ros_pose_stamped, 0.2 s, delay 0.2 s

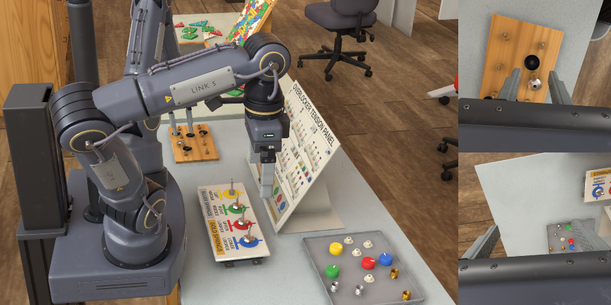R 300 -350 1269, 0 0 -100, 0 100 0, 110. L 201 490 934, 12 -29 -95, -97 -22 -5, 42. Base. Camera 118 -1280 1839, 12 87 -49, 99 -12 1
right_pose: {position: {x: 0.2999, y: -0.3499, z: 1.2694}, orientation: {x: 0.000, y: -1.000, z: 0.000, w: 0.001}}
right_gripper: {position: 0.1100}
left_pose: {position: {x: 0.2010, y: 0.4903, z: 0.9339}, orientation: {x: 0.769, y: -0.620, z: 0.139, w: 0.076}}
left_gripper: {position: 0.0422}
base: {forward: 0.0000, left: 0.0000, turn_left: 0.000}

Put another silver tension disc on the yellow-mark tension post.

right_pose: {position: {x: 0.2998, y: -0.3496, z: 1.2696}, orientation: {x: 0.000, y: -1.000, z: 0.000, w: 0.001}}
left_pose: {position: {x: 0.1896, y: 0.5284, z: 0.9145}, orientation: {x: 0.803, y: -0.572, z: 0.144, w: 0.088}}
